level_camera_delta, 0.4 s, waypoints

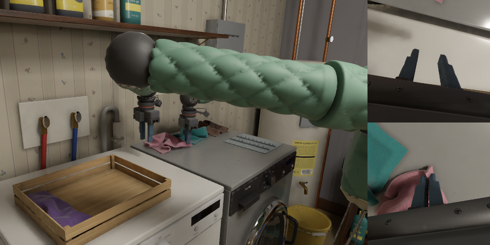R 33 417 1224, 0 100 0, 41 0 -91, 4. L -141 356 1070, 0 100 -1, 74 0 -68, 36. Base. Camera 449, 1 26 97, 100 -4 0

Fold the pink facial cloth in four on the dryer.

R521494501500484500501 L519506529500501500500 B500500500
